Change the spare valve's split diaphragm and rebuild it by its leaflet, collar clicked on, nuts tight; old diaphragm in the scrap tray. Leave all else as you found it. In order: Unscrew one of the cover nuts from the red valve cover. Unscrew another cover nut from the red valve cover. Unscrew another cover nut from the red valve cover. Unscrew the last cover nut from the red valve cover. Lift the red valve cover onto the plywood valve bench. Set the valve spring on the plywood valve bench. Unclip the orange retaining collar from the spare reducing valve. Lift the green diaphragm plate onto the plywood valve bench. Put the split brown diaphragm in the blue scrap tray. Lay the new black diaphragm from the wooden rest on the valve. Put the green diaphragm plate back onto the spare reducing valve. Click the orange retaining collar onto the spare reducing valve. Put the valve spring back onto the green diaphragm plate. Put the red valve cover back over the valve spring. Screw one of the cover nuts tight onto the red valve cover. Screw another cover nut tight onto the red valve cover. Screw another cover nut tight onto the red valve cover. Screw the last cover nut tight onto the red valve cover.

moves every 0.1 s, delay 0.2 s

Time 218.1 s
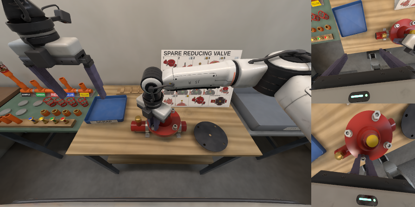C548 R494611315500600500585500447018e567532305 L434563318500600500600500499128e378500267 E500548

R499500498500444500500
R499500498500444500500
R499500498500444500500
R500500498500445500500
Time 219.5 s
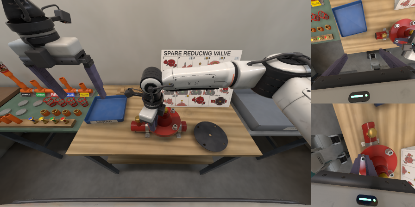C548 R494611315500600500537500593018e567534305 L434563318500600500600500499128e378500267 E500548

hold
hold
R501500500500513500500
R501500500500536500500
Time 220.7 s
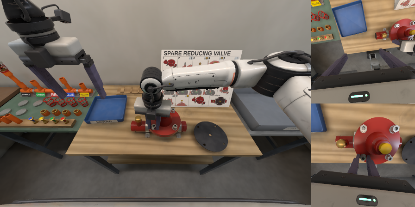C548 R494611315501600500597499475027e567533305 L434563318500600500600500499128e378500267 E500548

R500500500500559500500
R500500500501559500500e500497500
R500500500501558500500
R500500500500558501500
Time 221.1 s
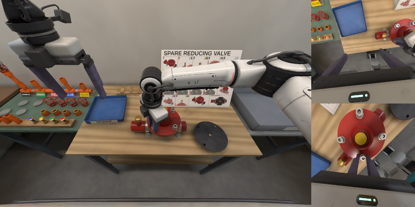C548 R494611315501600500543499410027e567533305 L434563318500600500600500499128e378500267 E500548

R500500500500558501500
R500500500500558500500e499497500
R500500500500558500500 L500500500
R500500500500558500500
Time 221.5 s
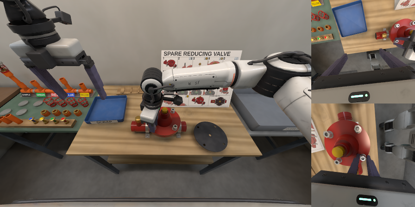C548 R494612315500600500459500409027e567533305 L434563318500600500600500499128e378500267 E500548

R501500500500558500500
R500500500500559500500
R500500500500559500500
R500500500500558500500e498496500
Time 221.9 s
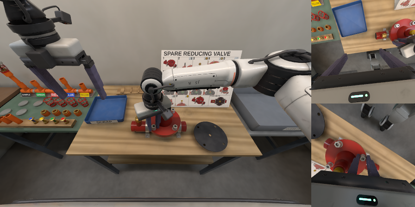C548 R494612315500600500404500473027e567532305 L434563318500600500600500499128e378500267 E500548

R500500500500558500500
R500499500500558500500
R500500500500545500500
R500500500500522500500
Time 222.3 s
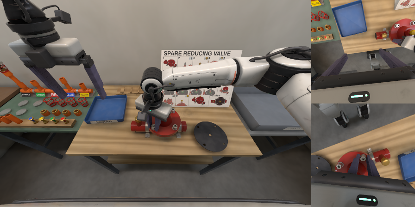C548 R494611315500600500418500557027e567531305 L434563318500600500600500499128e378500267 E500548

hold
hold
R500500500500500500473
hold
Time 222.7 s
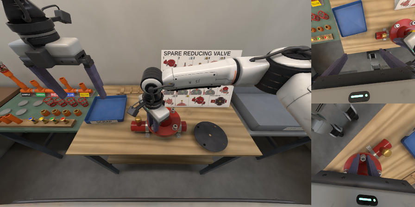C548 R494611315500600500438500579027e567530305 L434563318500600500600500499128e378500267 E500548

hold
hold
R500500500500496500500
R500500500500475500500
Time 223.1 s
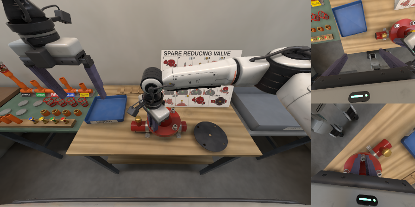C548 R494611315500600500438500579018e567530305 L434563318500600500600500499128e378500267 E500548

R500500500500454499500
R500500500500444499500
R500500500500442500500
R500500500500442500500
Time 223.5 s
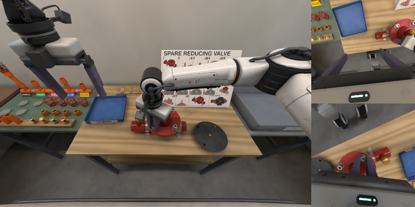C548 R494611315500600500415500552018e567531305 L434563318500600500600500499128e378500268 E500548

R500500500500442500500
R499500500500441500500e499498500
R499500500500441500500
R499500500500442500500
